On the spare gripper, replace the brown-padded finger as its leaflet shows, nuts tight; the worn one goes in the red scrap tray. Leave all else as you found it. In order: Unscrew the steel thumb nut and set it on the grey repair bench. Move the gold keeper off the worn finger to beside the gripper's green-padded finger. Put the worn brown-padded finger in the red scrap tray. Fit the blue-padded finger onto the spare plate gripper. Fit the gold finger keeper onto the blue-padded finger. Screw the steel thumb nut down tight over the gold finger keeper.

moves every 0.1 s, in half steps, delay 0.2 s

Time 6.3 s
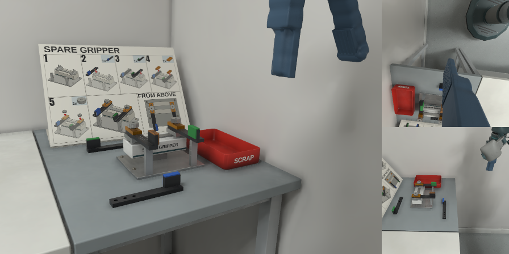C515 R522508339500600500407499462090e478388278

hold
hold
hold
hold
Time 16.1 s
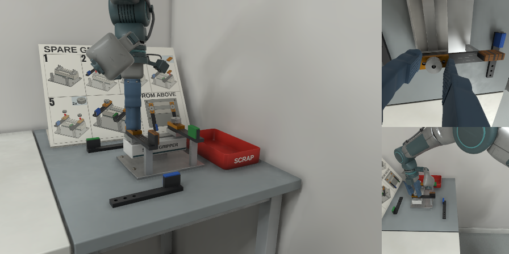C515 R465548413500599488498488401040e456441336

R481496506502612501500
R482496508501612503500
R487496511501614503500
R490496515501612503500
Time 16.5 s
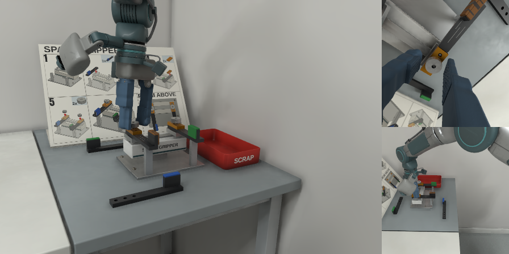C515 R461548415491599492425488435040e457439336

R493496517502612501500
R499496518502612501500
R502496517502612501500
R507496515502612501500
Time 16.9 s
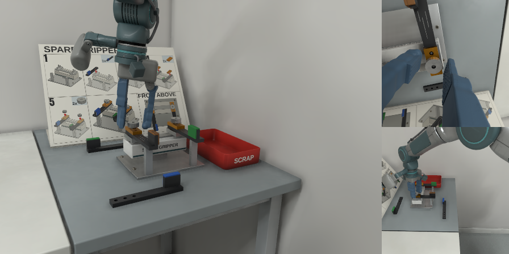C515 R460548419488599502402488513040e457437335

R511496513502612501500
R513496509500612500500
R514496508500612500500
R516496504502612501500
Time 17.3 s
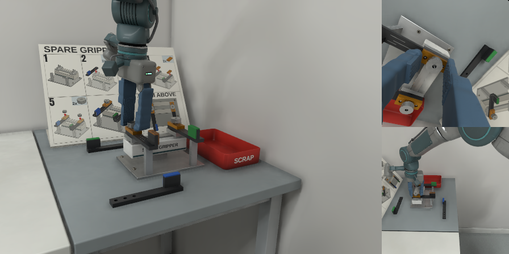C515 R463548422493599510445488582040e457435334

R519496499502612501500
R519496494500612500500
R516498491500614500500
R514498487500614500500
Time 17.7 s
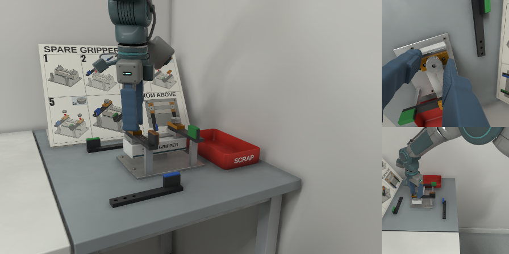C515 R467548423502599512524488596040e456434334

R511496483498612499500
R510496482498608499500
R501498485500586500500
R494498485500558500460
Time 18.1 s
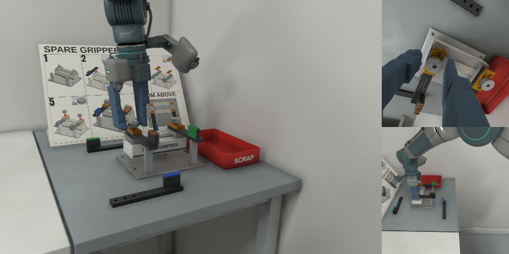C515 R469548421510599506588488546040e454435334

R494496490498528499500
hold
R499496497500500500500
R501496498500496500500
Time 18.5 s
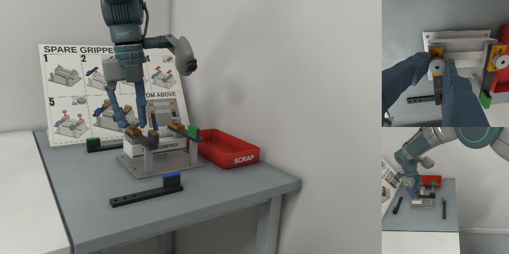C515 R468548419512599502597488521024e453436335

R500496500500480500500
R498496504500458500500
R494496506500426500500
R493496508503400499500
